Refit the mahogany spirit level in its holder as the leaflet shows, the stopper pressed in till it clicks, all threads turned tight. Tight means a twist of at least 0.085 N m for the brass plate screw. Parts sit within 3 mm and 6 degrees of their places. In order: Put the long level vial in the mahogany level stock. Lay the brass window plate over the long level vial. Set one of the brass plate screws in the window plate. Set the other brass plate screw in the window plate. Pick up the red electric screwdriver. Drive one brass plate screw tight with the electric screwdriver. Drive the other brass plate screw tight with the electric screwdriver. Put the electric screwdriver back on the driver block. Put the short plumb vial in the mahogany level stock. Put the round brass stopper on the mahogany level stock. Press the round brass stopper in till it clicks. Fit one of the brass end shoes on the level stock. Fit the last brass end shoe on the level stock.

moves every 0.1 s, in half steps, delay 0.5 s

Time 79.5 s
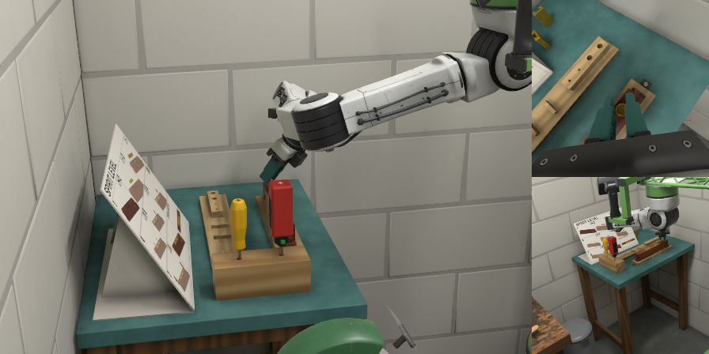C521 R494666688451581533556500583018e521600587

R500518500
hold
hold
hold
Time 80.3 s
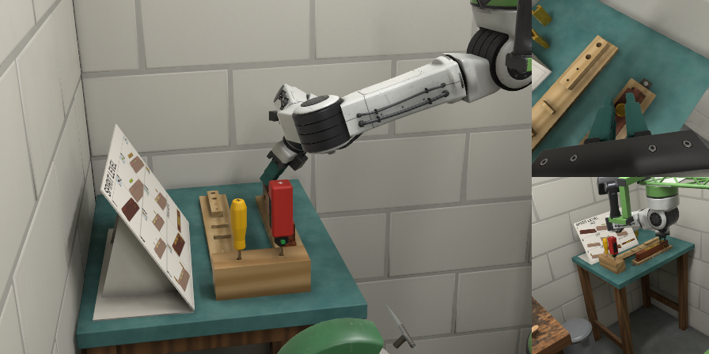C521 R494667688451580534556500583018e521602587

R500516500
hold
hold
R500518500
R500520500
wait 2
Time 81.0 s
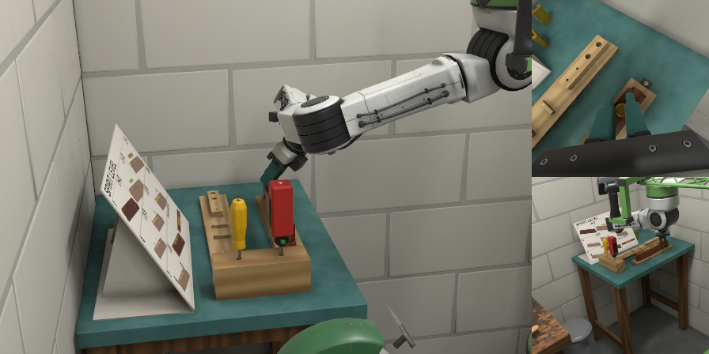C521 R494668688451580534556500583019e521602587

hold
R500510500
R500504500499500497510
R500502500499500497508
hold
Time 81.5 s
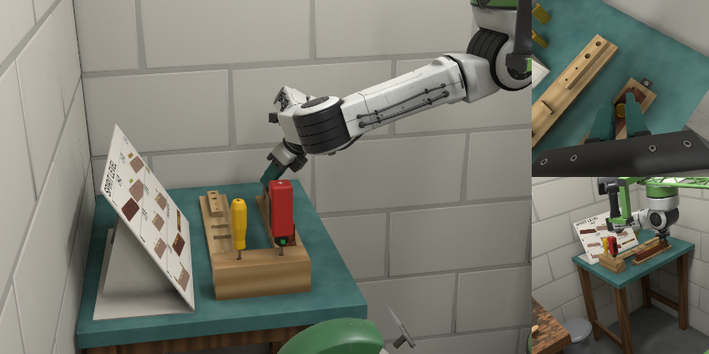C521 R494668688451580534556500583018e521602587

hold
hold
hold
hold
hold
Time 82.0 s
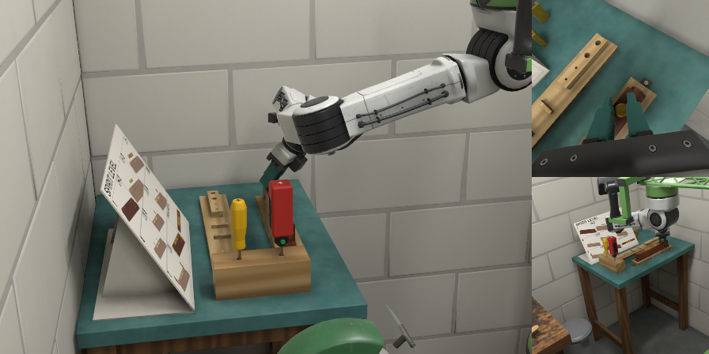C521 R494668688452581533556500583026e521602587

hold
R501494498
R501486498
R500484500
R501486503
R502492501
hold
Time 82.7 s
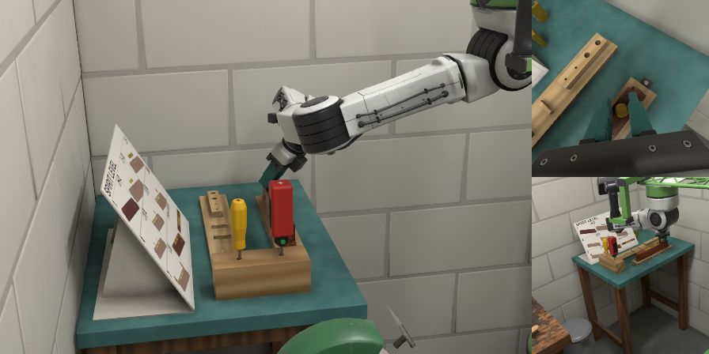C521 R494669688452581533556500583026e521602587

hold
R500500500500500500481
hold
hold
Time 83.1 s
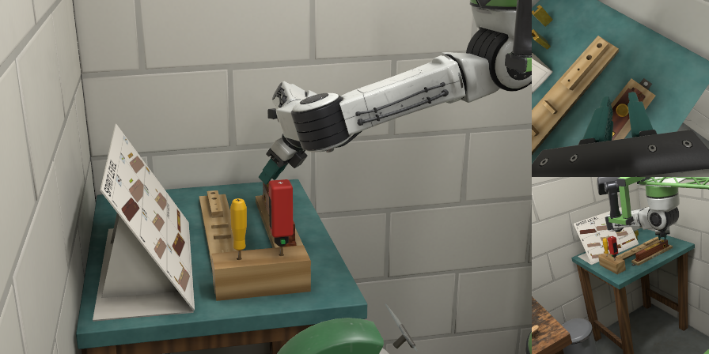C521 R494666688452581533556500583026e521601587

hold
hold
hold
hold
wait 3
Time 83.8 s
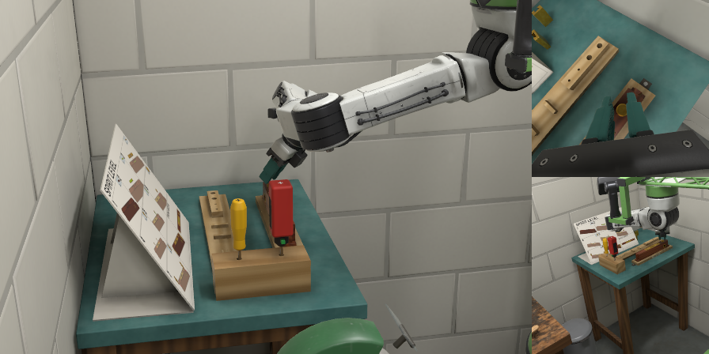C521 R494666688452581533556500583018e521600587

R500504500
R500508500
R500510500
R500512500
R500516500
R500520500
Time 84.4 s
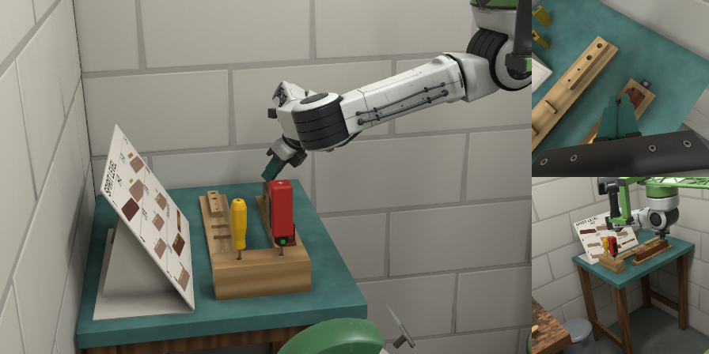C521 R494666688452581533556500583005e521600587

hold
hold
hold
R499504502
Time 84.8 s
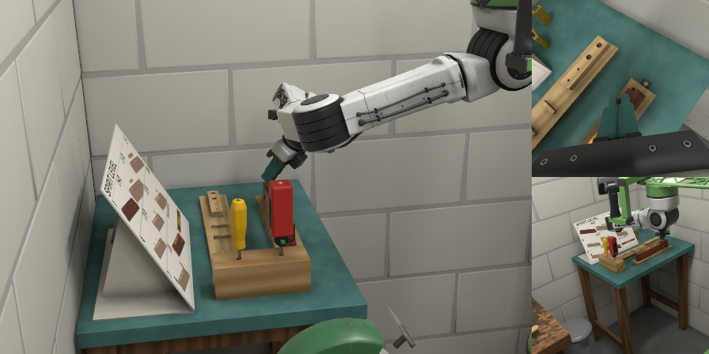C521 R494666688451581534556500583005e521601587

R497492501499498497500
R487482501498492493500
R470480499500484485540
R448496497498470473540
R427510495494458465540
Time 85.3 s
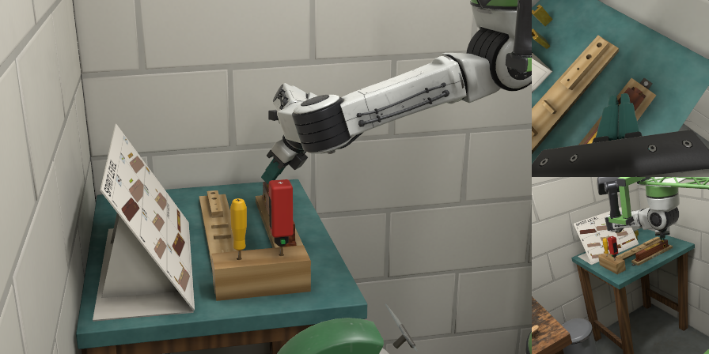C521 R494667688451581534556500583005e521601587

R416518495491452462540
R416520495491450464537
R425518494490452470500
R434516493488456476500
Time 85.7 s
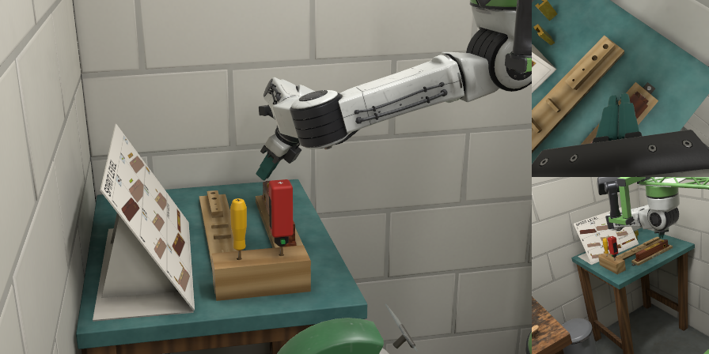C521 R489664687455585529549496587005e520600588

R450512495490466483500
R467506498494478489500
R482502497497490497500
hold
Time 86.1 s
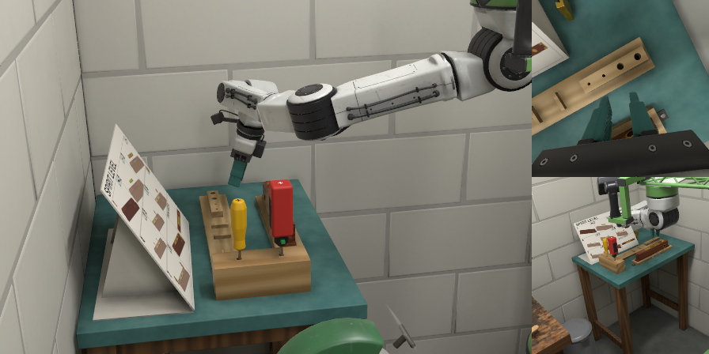C521 R472668687474596510513494599033e519600603

R498500499
hold
hold
B503499500
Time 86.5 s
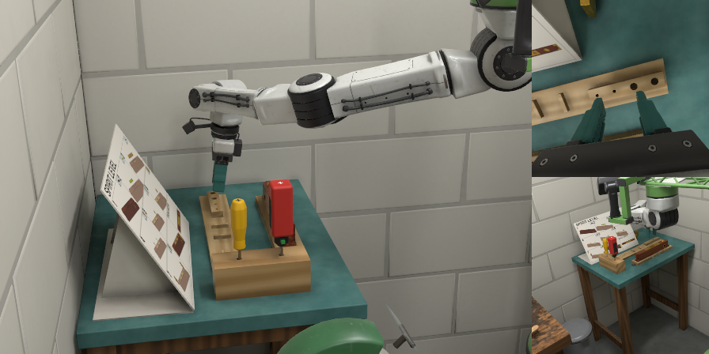C521 R463670686485599499491499600048e520599620

B508496500
B513493500
B519491500
B524489500
B529487500
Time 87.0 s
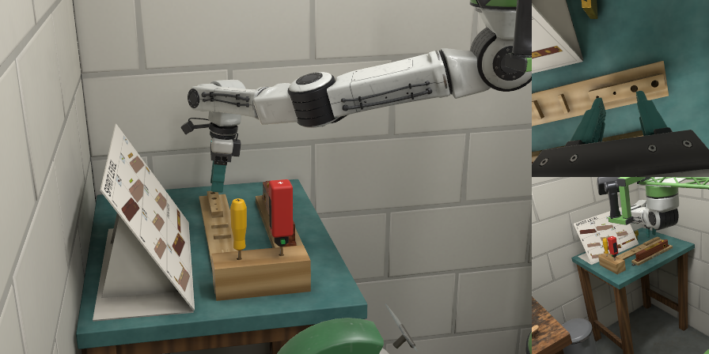C521 R462670686484599499491500600048e520599621

B532486500
B534484500
B536483500
B536483500
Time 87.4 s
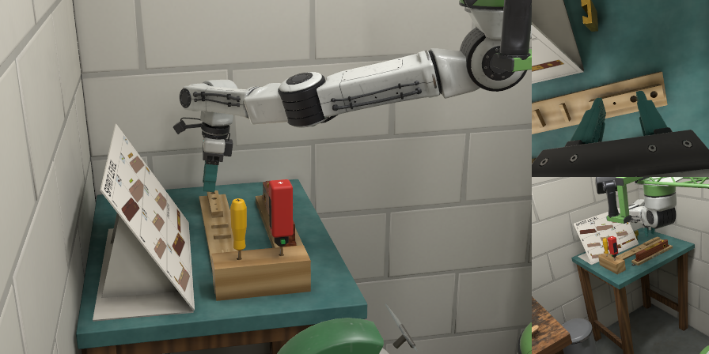C521 R456670686484599499491500600048e514599621

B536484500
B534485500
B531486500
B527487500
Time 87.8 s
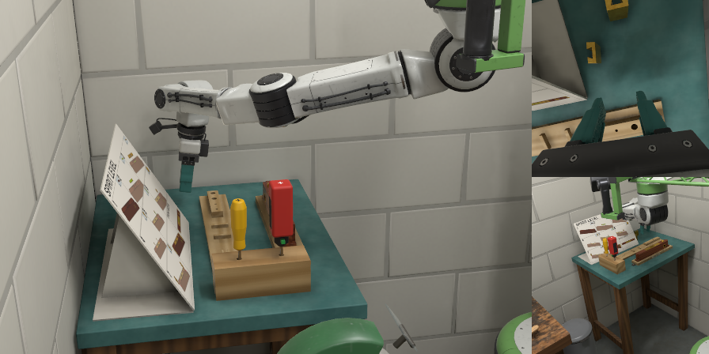C521 R441670687484599499491500600048e498599622

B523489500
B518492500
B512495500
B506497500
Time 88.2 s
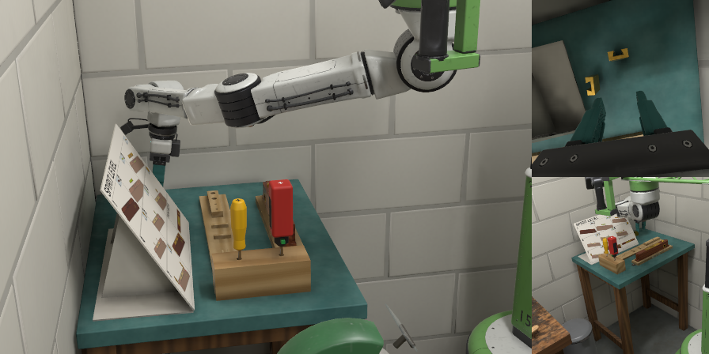C521 R423670688484599499491500600048e481599623

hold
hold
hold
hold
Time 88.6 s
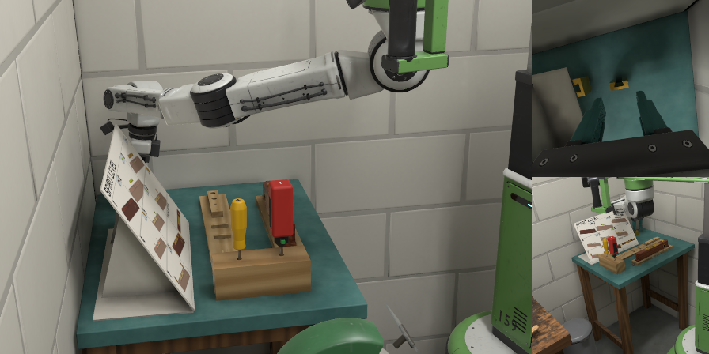C521 R412671689484599499491500600048e470599624

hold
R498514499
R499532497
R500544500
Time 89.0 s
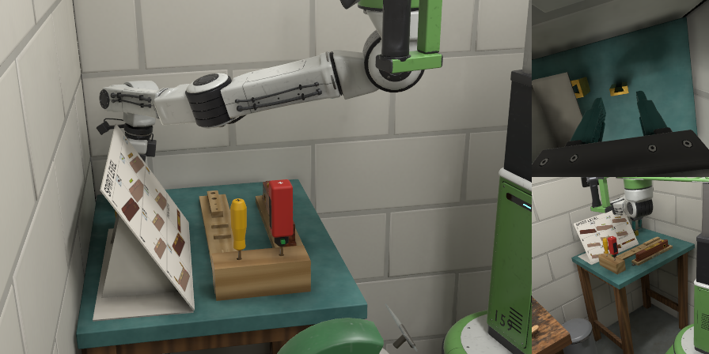C521 R410670689484599499491500600048e468599624

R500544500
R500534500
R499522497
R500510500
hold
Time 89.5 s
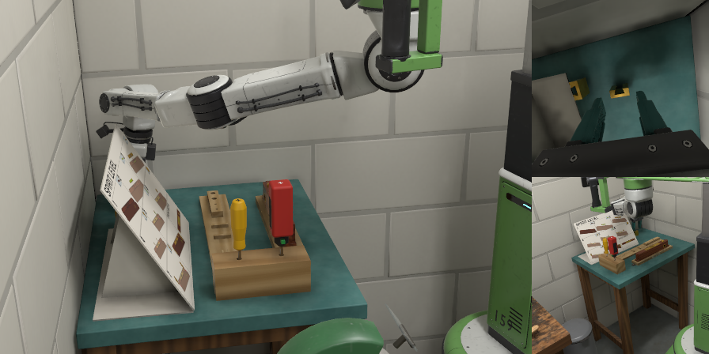C521 R410674689484599499491500600048e469600625

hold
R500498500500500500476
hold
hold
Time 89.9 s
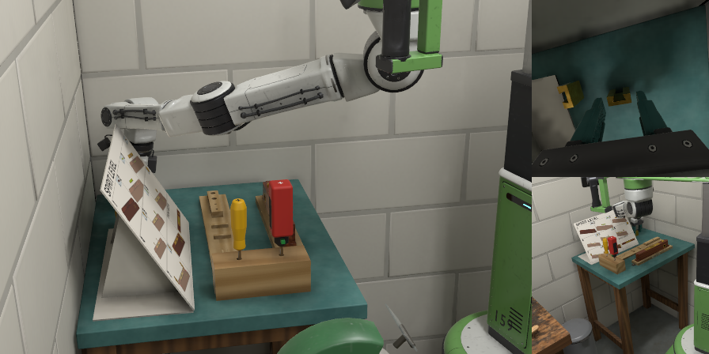C521 R410681689484599499491500600048e470604627

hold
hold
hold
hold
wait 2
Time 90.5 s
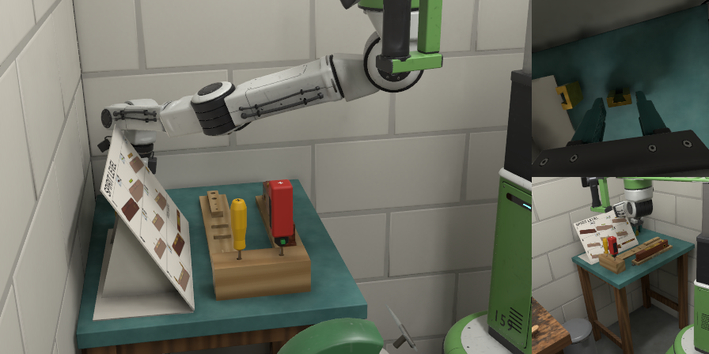C521 R410682689484599499491500600042e470604628

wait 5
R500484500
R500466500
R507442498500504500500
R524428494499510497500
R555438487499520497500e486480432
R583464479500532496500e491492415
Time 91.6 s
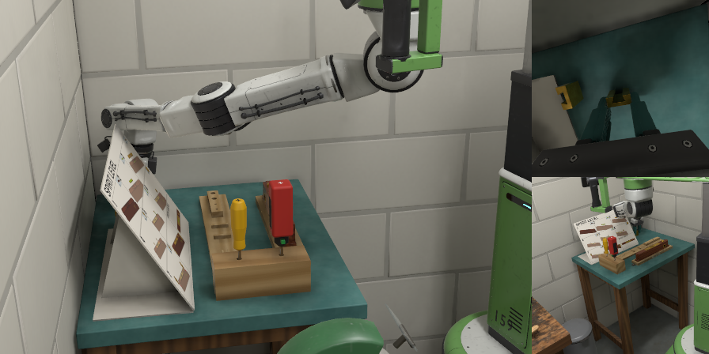C521 R410682689484599499491500600032e470604628

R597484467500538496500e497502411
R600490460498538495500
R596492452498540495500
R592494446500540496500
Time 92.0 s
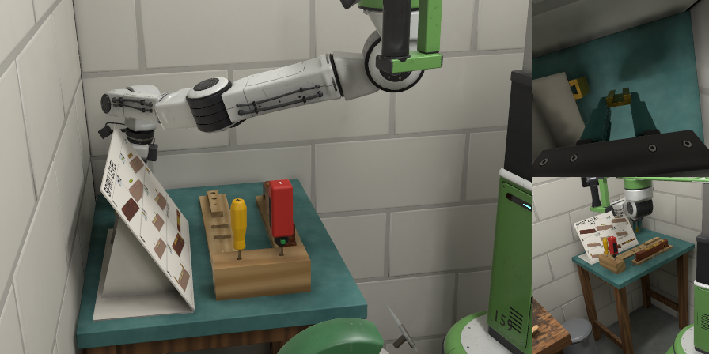C521 R412671688484599499495500600032e468600622

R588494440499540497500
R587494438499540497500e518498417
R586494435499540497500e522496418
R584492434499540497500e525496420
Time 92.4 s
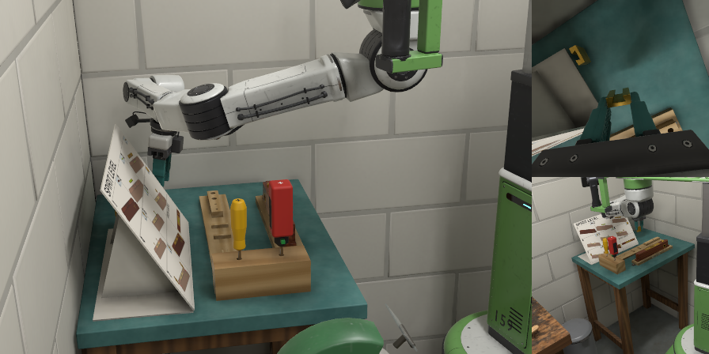C521 R431665682486599502520500598032e467599603

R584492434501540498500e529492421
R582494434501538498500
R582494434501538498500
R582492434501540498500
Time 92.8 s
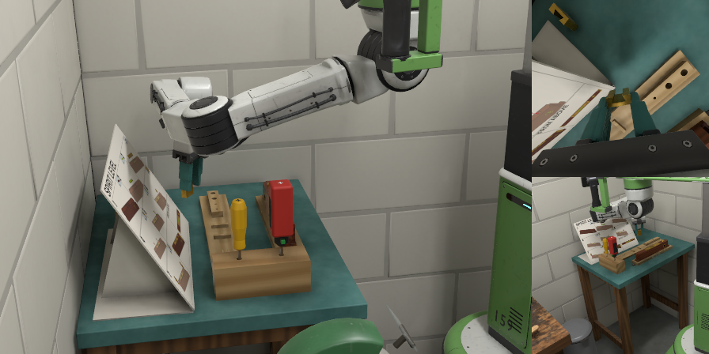C521 R450664670489599506548500588032e470601585

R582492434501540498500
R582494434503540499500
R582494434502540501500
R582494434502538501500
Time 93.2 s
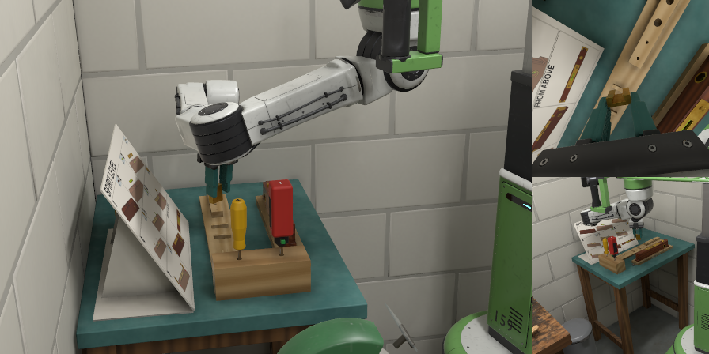C521 R468663655491599509571500571032e476599568

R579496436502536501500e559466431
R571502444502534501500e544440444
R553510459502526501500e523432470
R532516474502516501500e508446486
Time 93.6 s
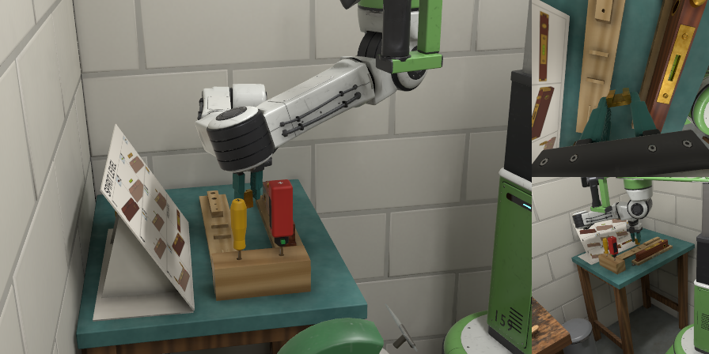C521 R485661641495599512588499547032e486597551

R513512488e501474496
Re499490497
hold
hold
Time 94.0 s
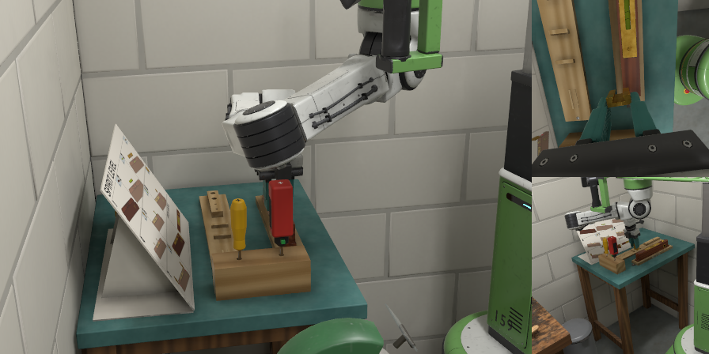C521 R502661627497599515598500522032e497589537

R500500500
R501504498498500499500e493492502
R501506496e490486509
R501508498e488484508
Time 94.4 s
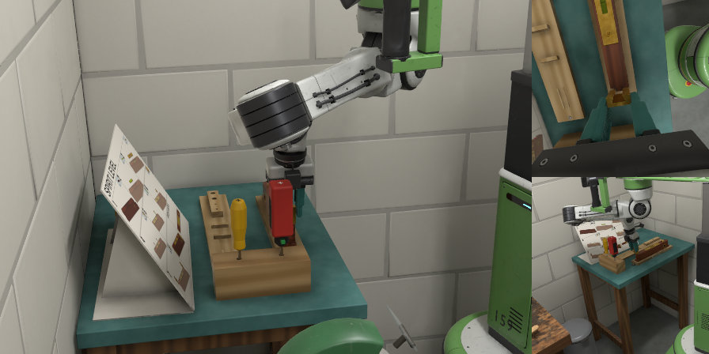C521 R506663624497599516599500515032e498582536

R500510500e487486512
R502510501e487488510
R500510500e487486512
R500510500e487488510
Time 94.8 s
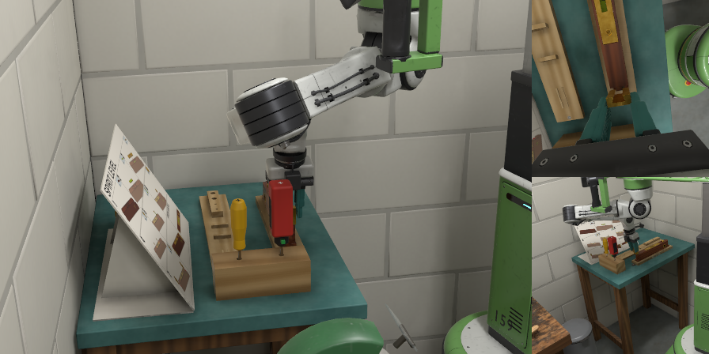C521 R506664623498599515599500515032e498581536

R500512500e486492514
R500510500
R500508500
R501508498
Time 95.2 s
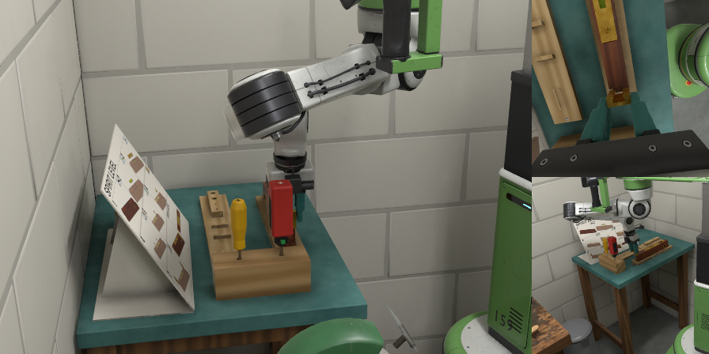C521 R506666624498599516599500515032e495578538

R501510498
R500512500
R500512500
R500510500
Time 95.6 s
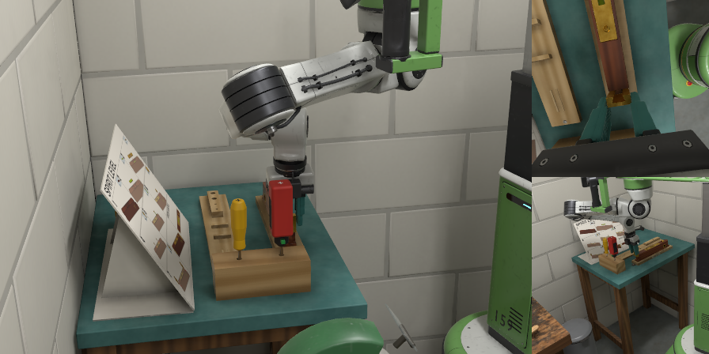C521 R506668624498599515599500515032e493577540

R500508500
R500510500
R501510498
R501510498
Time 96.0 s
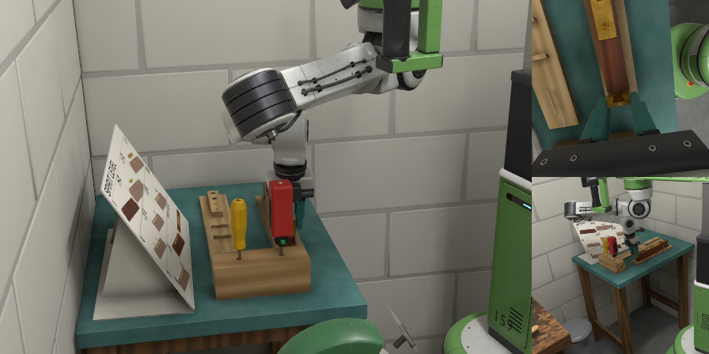C521 R506671624498599515599500515032e493578540

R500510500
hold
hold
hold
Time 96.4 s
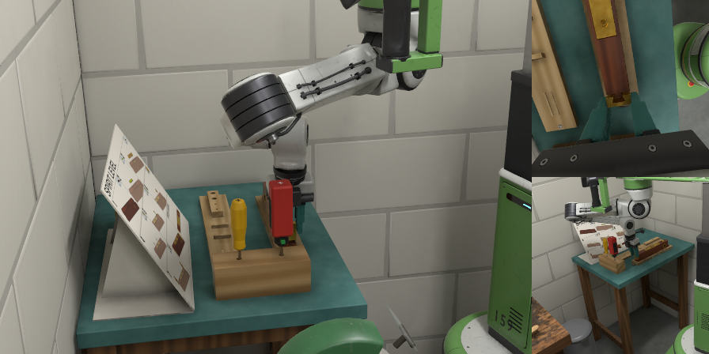C521 R506673624498599515599500515032e492580541

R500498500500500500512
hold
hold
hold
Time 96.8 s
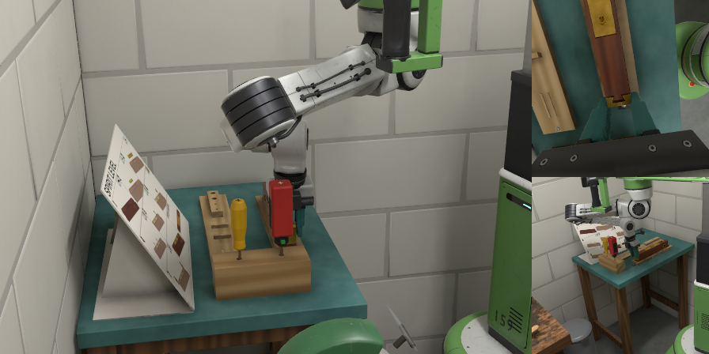C521 R506675623498599515599500515032e492582541

R502500501
hold
hold
hold
R500482500
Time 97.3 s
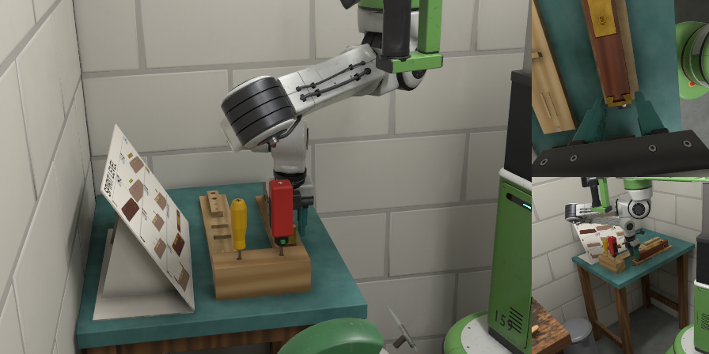C521 R506675623498599515599500515044e492582541

R497466501500500500504
R485460511502498507500
R464464525506496517500
R437470546510492530500
R415476563514490542500e476540527
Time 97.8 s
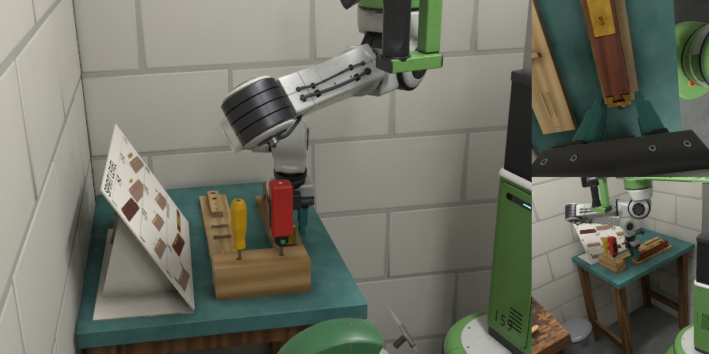C521 R506675624498599515599500515044e492582541

R405480572518490546500e478554528
R404478574523492546500e486558525
R405478578525496544500e490560520
R408478582531500542500
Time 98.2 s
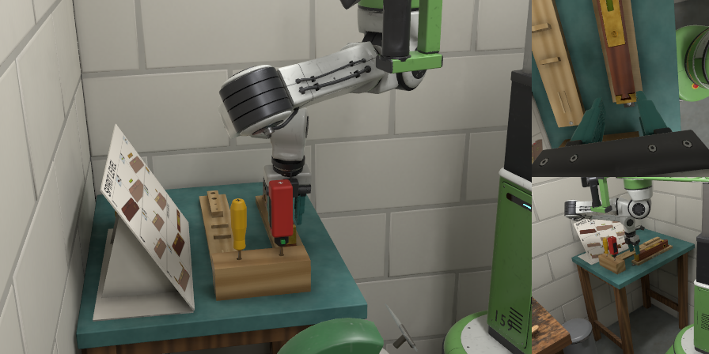C521 R502667626492598517599505516048e491577541

R415482585536506540500
R422482588542512536500
R436486586543518528500
R448488583541524521500e522554500
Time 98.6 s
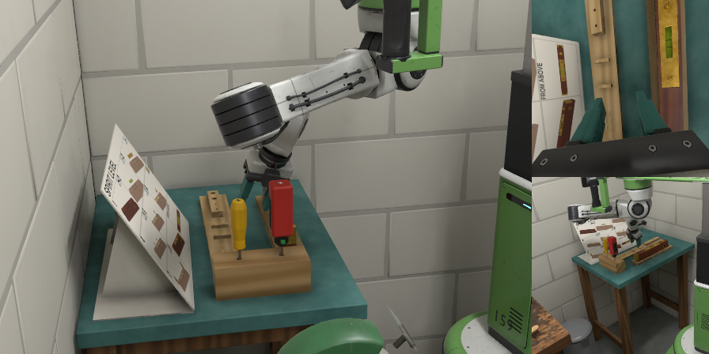C521 R483663641461588528591532525048e487586547

R460488581540530514500
R469488578538534508500
R476488577532536502500
R481486574527536496500
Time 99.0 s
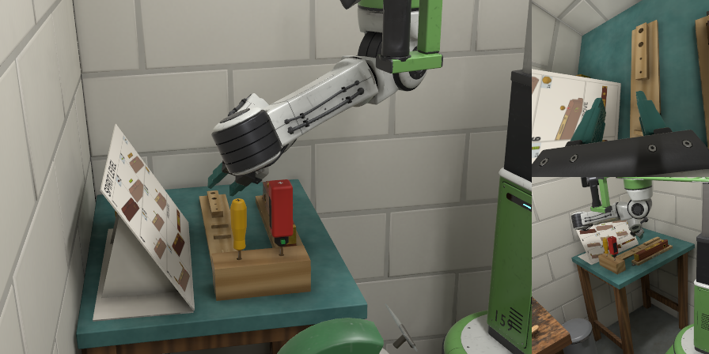C521 R465658659441564549581549533048e487599550

R484482573519538490500
R488482573510538487500
R491480572500538483500
R493480566493536480500
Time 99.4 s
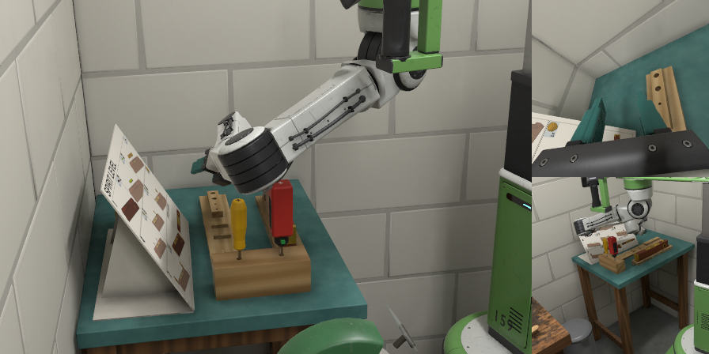C521 R456656677448540576582548531048e489607552

R494480560483536478500
R494482554476534478500
R491482546471532480500
R489486534466532482500
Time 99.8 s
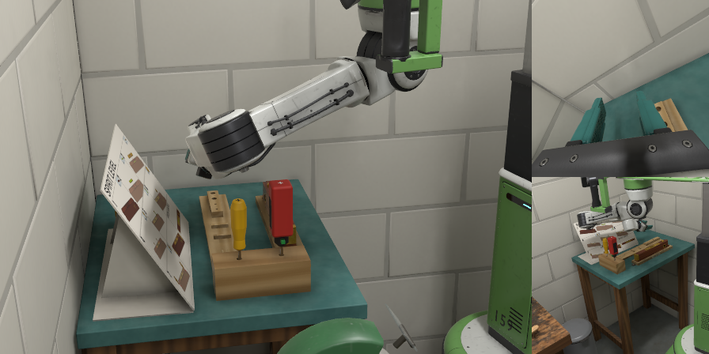C521 R452652693474531591591539513048e478598564

R483488526459530484500
R479492515456528485500
R473498502451524489500e517476604
R466506489447520492500e512506578
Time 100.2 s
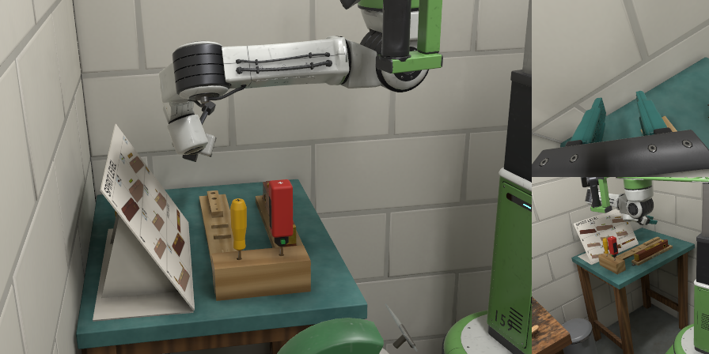C521 R451649706504542591596524485048e466571589

R457516472443514497500e509522564
R448526458439508502500e506538561
R440536444439500508500e505544552
R435542436441494513500e504552545
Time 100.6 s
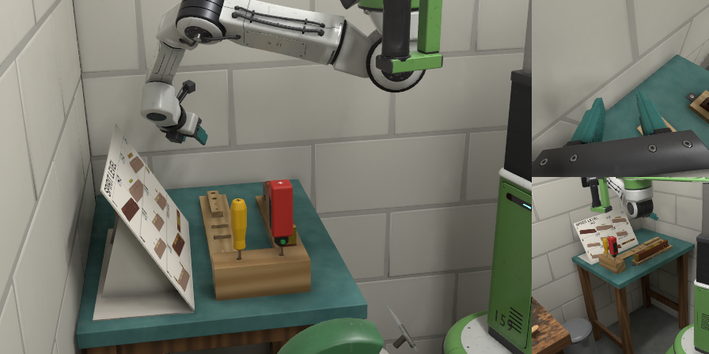C521 R448646712529563572591504460048e467553619

R434546429441488518500e504556538
R432550426444482523500e501562530
R431554425449474525500e502564518
R429556423457466528500e498568506
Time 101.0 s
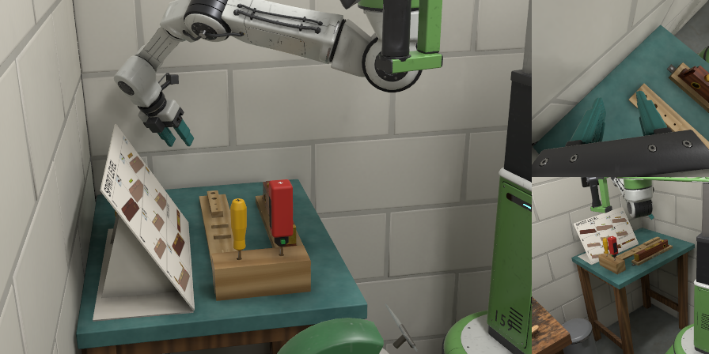C521 R438648707538585537586482453048e470556634

R432556426469462531500e496558488
R438554433480462529500e492554471
R451536449491468522500e492536467
R470530467497478514500e495528474
